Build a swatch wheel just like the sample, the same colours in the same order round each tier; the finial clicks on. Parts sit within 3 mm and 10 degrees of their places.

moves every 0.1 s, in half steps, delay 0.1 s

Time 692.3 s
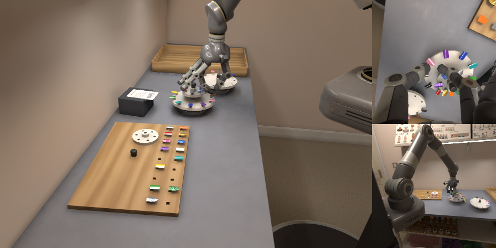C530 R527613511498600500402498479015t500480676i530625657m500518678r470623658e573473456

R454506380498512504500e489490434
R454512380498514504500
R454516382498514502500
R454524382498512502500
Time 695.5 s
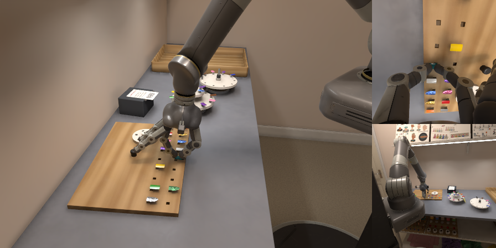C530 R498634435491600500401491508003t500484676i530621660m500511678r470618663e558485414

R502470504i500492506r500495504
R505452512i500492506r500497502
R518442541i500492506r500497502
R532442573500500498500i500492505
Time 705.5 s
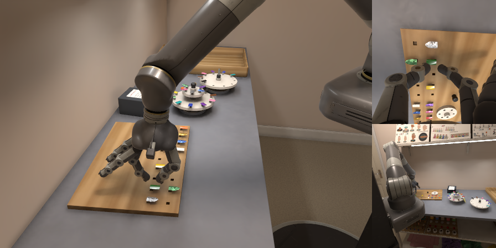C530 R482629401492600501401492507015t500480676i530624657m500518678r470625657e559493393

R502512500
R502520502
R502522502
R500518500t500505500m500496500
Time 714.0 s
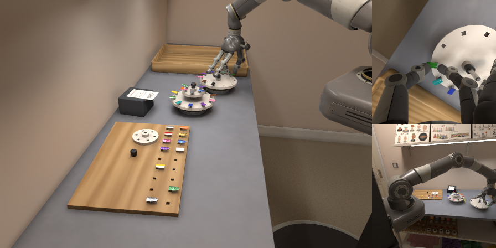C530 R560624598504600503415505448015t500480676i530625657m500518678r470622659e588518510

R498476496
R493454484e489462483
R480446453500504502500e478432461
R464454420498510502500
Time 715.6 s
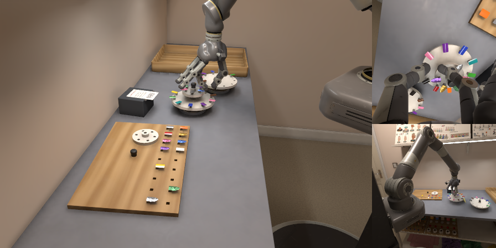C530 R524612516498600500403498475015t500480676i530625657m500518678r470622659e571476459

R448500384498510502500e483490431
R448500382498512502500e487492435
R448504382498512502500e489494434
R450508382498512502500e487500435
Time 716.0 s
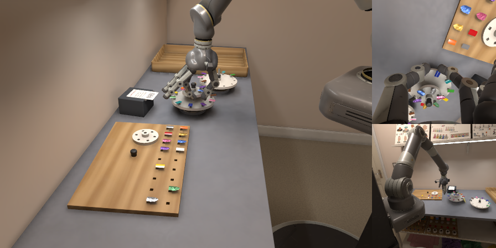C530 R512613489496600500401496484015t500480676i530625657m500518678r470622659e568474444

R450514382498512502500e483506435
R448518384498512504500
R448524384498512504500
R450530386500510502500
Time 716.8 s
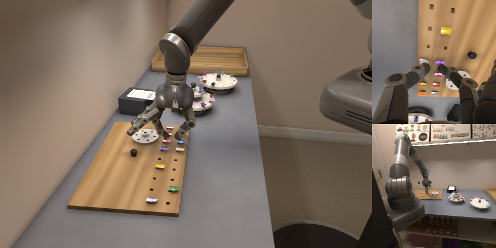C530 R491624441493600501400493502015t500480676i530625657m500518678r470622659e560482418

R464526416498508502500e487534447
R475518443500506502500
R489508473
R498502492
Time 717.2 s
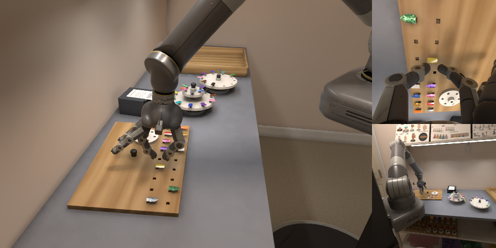C530 R484629424492600501401492508015t500480676i530625657m500518678r470622659e557490405

hold
hold
hold
R500512500
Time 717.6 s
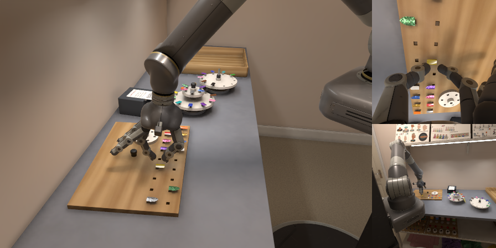C530 R484629424492600501401492508015t500480676i530625657m500518678r470622659e557490405

R500524502
R500524502
R500516502t500504500m500496500r500503498
R502510500t500505500m500495500
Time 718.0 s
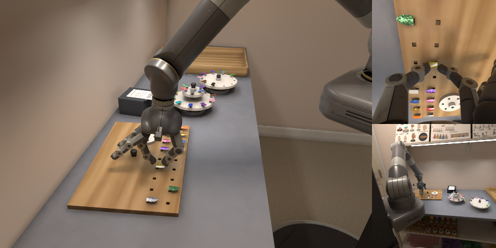C530 R484634425492600501401492508014t500480676i530625657m500518678r470623659e555493405

Rt500505500m500495500
R500502500t500505500m500495500
Rt500505500m500495500
Rt500500499m500495500
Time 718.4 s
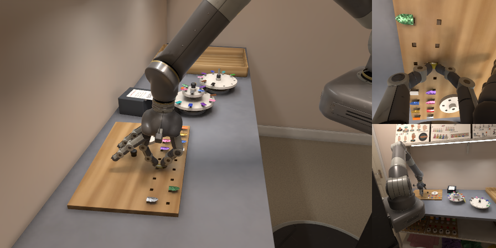C530 R484634425492600501401492508004t500485676i530625657m500512678r470624657e554493406

Rm500495500
Rt500504499i500498501m500496498r500499501
Rt500507498i500493506m500493496r500493506
Ri500493506
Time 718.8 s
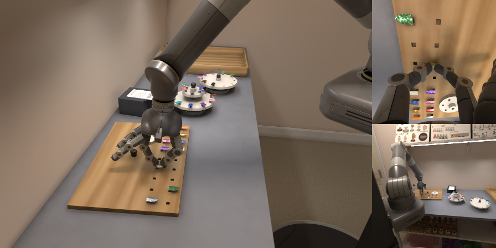C530 R484634425492600501401491508003t500484676i530622659m500511678r470623658e555493406

R500496498i500492506r500492506
R500488500i500492506r500492506
R502470504i500492506r500492506
R507454512i500492505r500492505
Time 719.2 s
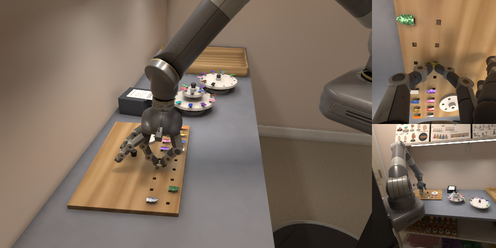C530 R484632425492600501401492508003t500485676i530614666m500512678r470614665e555492405

R520444539i500492505r500492505
R533442570500500498500i500493504r500492505
R545454594i500493504r500492504
R551470606500500496500e519466555
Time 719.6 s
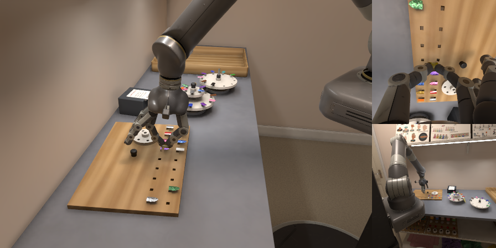C530 R491619439492600501401492507003t500485676i530603672m500512678r470603672e562480414

R553480610e515474555
R553484610500500496500e513478557
R555486611e511482560
R553486612500500496500
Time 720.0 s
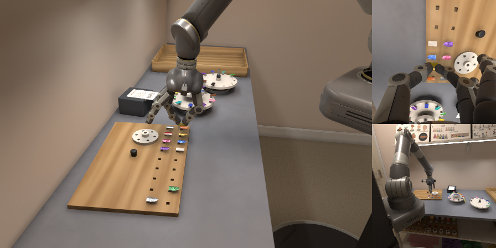C530 R503615463494600500400494507003t500485676i530601674m500512678r470600673e565475427

R553486610
R553484610500500496500
R553484610
R553486610500502496500
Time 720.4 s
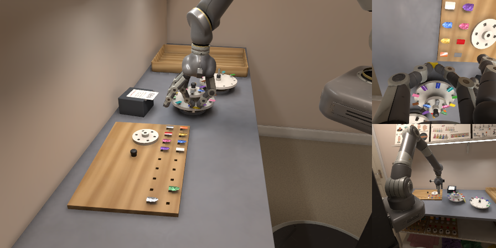C530 R513612485496600500400496507003t500485676i530601674m500512678r470600673e568473437

R553486612e511504552
R553486612502500496500e510506550
R555486609e511506554
R553486610500500498500e511508558
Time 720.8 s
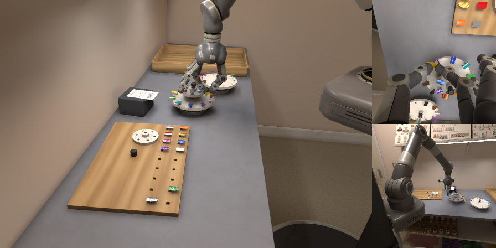C530 R527609513498600500400498507003t500485676i530601674m500512678r470600673e571473453

R553490610500500498500e509514560
R553494610e509520560
R553498610502500496500
R555504611
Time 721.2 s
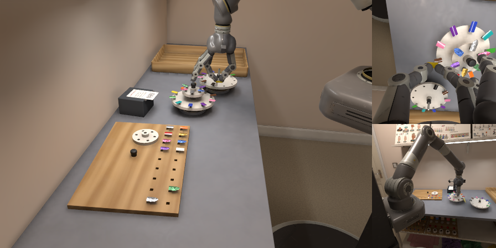C530 R538607534500600500400500507003t500485676i530600674m500512678r470600673e573476464

R553512612
R553516610500500498500
R553520608
R551524608502500498500
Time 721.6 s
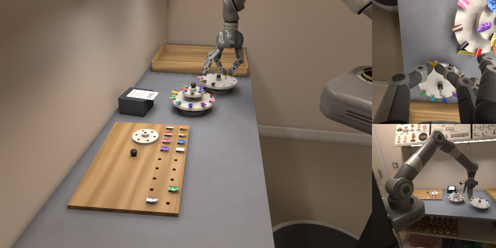C530 R550610559502600499400502507003t500485676i530600674m500512678r470600673e576485480

R551524606502502498500e515564569
R549522598502502498500e517564565
R538518576502500498500e518552551
R527512553e516536535
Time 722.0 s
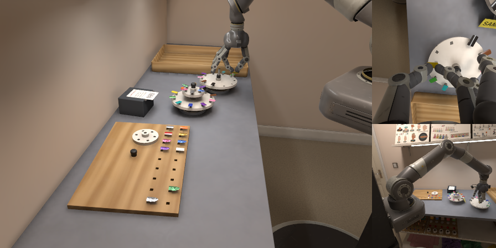C530 R561615581504600499400504508003t500485676i530600674m500512678r470600673e580499496

R513504525e505518516
R502500506e500502502
hold
hold
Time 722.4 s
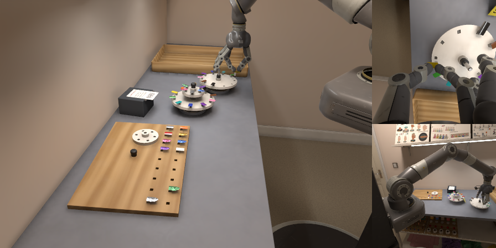C530 R563616586504600500400504508003t500485676i530600674m500512678r470600673e582504500

R500514498
R500526498500498500500
R502526498
R502520500
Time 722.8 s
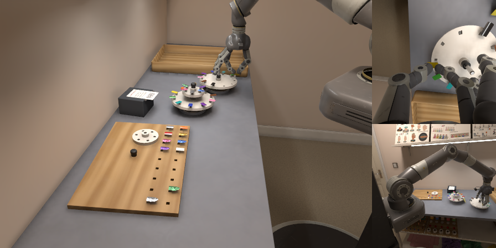C530 R563621586504600500400504507003t500485676i530600674m500512678r470600673e581506501

R500514500
R500512500
R500510500
R500510500
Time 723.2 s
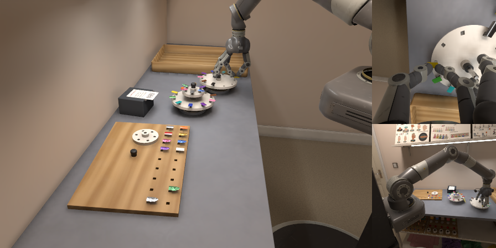C530 R563624586504600500400504507003t500485676i530600674m500512678r470600673e581507502

hold
hold
hold
R500500506500490500500
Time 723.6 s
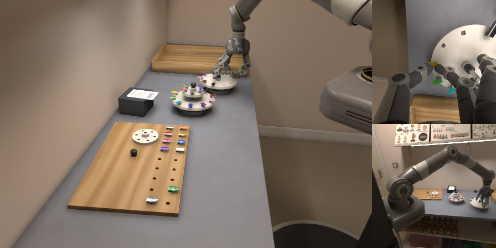C530 R563624586504600500400504507003t500485676i530600674m500512678r470600673e581508502

R499500516500478500500
R497500526500462500500
R494502536500450500500
R490500539500444500500
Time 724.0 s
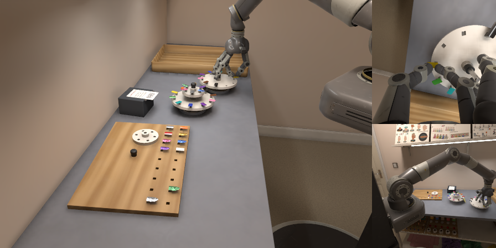C530 R563624591505600501401505484003t500485676i530600674m500512678r470600673e583510504

R488500537500446502500
R487500527500460502500
R491500516500474500500
R494500508500486500500t500503499i500506497m500496498r500507497
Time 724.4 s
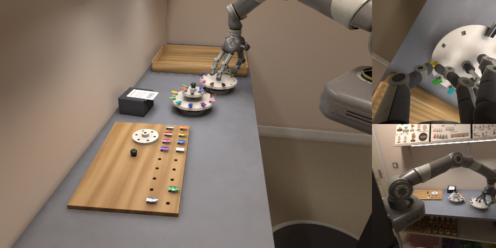C530 R560624597504600502413504451003t500485676i530600674m500512678r470600673e587517510

Rt500498499i500516490m500502499r500517490
Rt500495500i500522484m500506500r500517489
R500498500t500494500i500516489m500507500r500516489
Ri500511492r500511491
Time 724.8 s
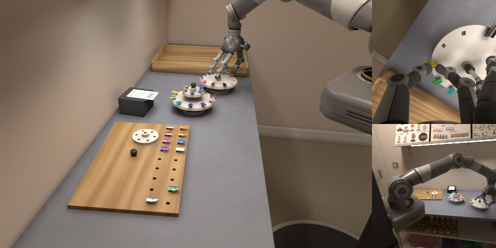C530 R560624598504600502415504447011t500482676i530620661m500516678r470618663e588518510

Rt500498500m500502500
hold
hold
hold
R498478496
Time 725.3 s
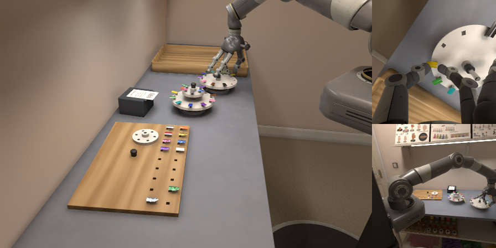C530 R560624598504600502415504447015t500480676i530624658m500518678r470624657e588518510

R493454486500502500500
R478444455500508502500e478434461
R460450422498512502500
R447464398498514502500
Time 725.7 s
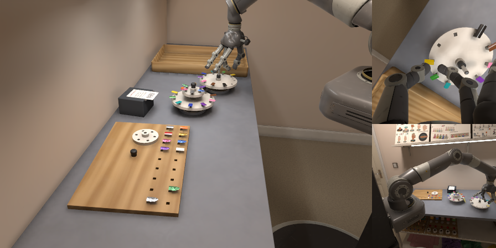C530 R557615591502600502413503451015t500480676i530624658m500518678r470624657e584505502

R445482389498518502500
R444492385498518502500
R440494385496518502500
R440494385496518502500
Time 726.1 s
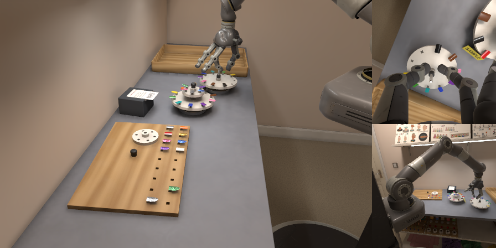C530 R544611566500600501407501463015t500480676i530624658m500518678r470624657e577490487

R442494385498518504500e472460427
R442494385498518504500
R442494383498518502500
R442500385498516502500
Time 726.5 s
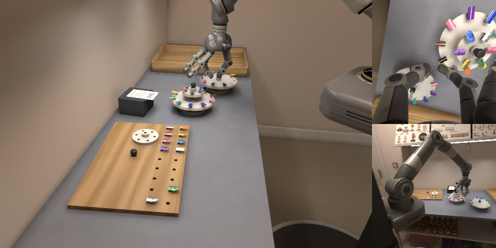C530 R531610540498600500403498477015t500480676i530624658m500518678r470624657e572481470

R442508387498516504500
R442518387498518504500e475490439
R443528389498518504500e471500437
R445540391498516504500e469510443
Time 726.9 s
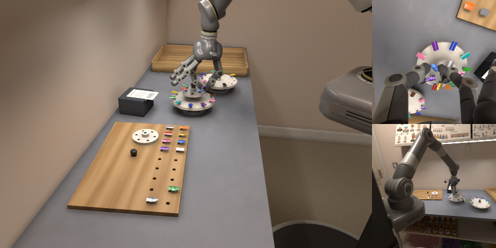C530 R518613515495600500401495490015t500480676i530624658m500518678r470624657e567478455

R447548392498514504500
R449552398498514504500
R453554406500514504500
R464542428500512502500
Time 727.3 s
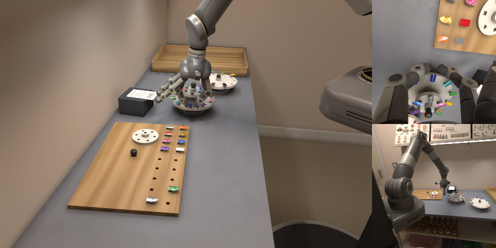C530 R507622494493600500400493501015t500480676i530624658m500518678r470624657e562482447

R477528449500508502500
R487512475
hold
hold
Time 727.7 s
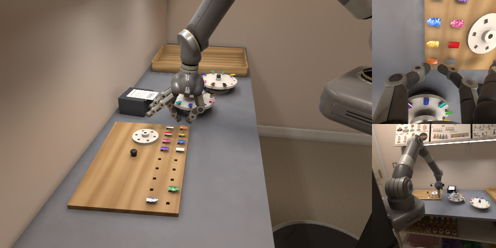C530 R501629482492600501401491507015t500480676i530624658m500518678r470624657e557485440

hold
hold
R500512502
R500524502
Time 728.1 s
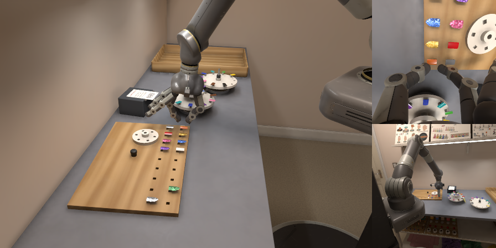C530 R501629482491600501401491507015t500480676i530624658m500518678r470624657e557485441

R500526500
R500518500t500504500m500496500
R502510502t500505500
R500504502t500505500m500495500
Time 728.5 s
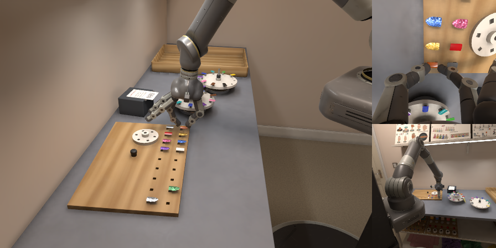C530 R501634482491600501401491507014t500480676i530624658m500518678r470624657e555488442

R500502500t500505500m500495500
Rt500505500m500495500
Rt500500499m500495500
Rt500499500m500495500
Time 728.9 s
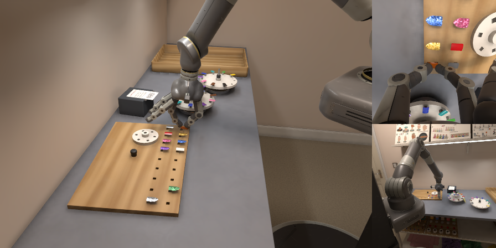C530 R501634482491600501401491507003t500485676i530624658m500512678r470624657e555488442

Rt500503499m500497499r500500501
Rt500507498i500497502m500493497r500496504
Ri500493506r500493506
R500498500i500492506r500493506
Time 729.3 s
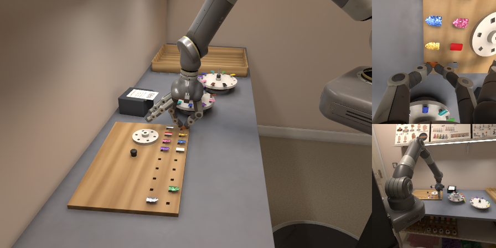C530 R501634482491600501401491507003t500485676i530620661m500511678r470623659e555488442

R500490500i500495504r500492506
R500470502i500497502r500492506
R504448506i500499500r500492506e519470485
R517428525r500492505e530460493
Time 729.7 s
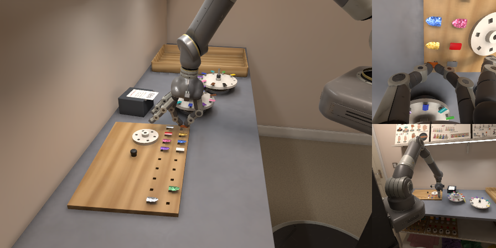C530 R501630483491600501401491507003t500485676i530611668m500511679r470613666e558485441

R528416549500500498500r500493504
R544428578498500496500
R557448595498500494500i500505497r500495503
R561466603r500495503
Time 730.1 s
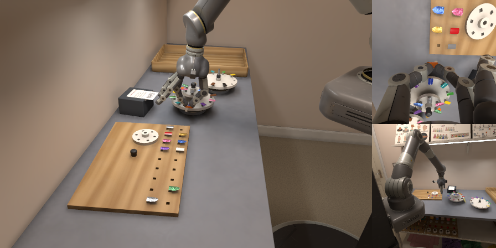C530 R509614495493600501401493507003t500485676i530606672m500512679r470605671e566476446

R561474605500500496500e518496549
R563478607500502496500e514502547
R563478607500502494500
R563478607
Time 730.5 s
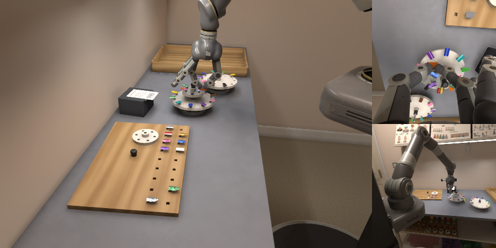C530 R523608519496600500400496508003t500485676i530610669m500512679r470601674e570476458

R563478607500500496500
R565482605502500496500
R563490605502500496500
R563500605500500496500e507534562
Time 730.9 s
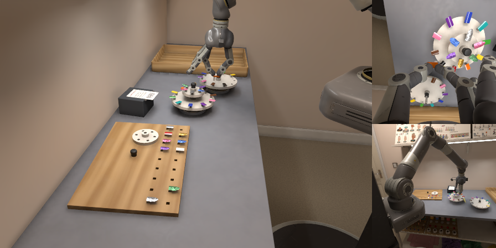C530 R536603540498600500400498508003t500485676i530610669m500512679r470601674e574478468

R563510609500500496500
R561526605502500496500
R561536601502500496500
R559542597500500496500
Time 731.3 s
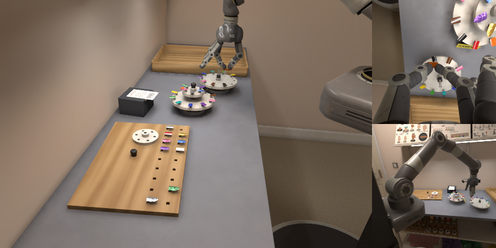C530 R551607567502600500400502507003t500485676i530610669m500512679r470601674e577491487

R554544591
R542538572502500498500
R528526547
R513512521
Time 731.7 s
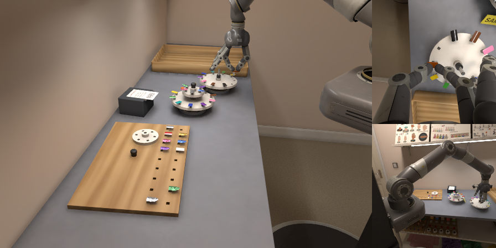C530 R562616585505600499400505507003t500485676i530610669m500512679r470601674e582503500

hold
R498498500
hold
hold
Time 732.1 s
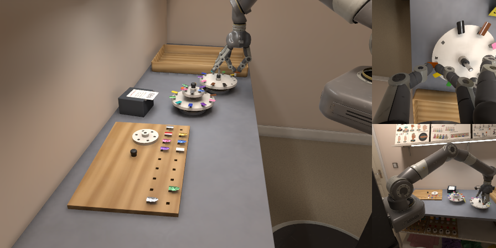C530 R563617586504600500400504507003t500485676i530610669m500512679r470601674e582504501

hold
R500512498
R500524498
R502526498e492516502
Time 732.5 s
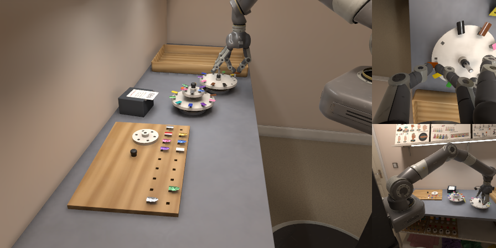C530 R563618586504600500400504507003t500485676i530610669m500512679r470601674e582504501

R502518500
R500514498
R500512500
R500512500
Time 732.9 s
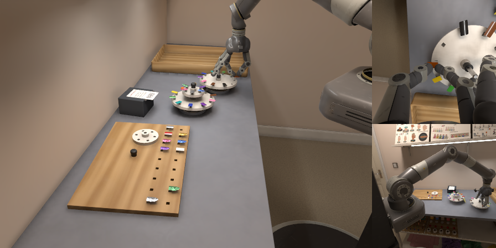C530 R563623586504600500400504507003t500485676i530610669m500512679r470601674e581507501

R500510500
R500506500
hold
hold
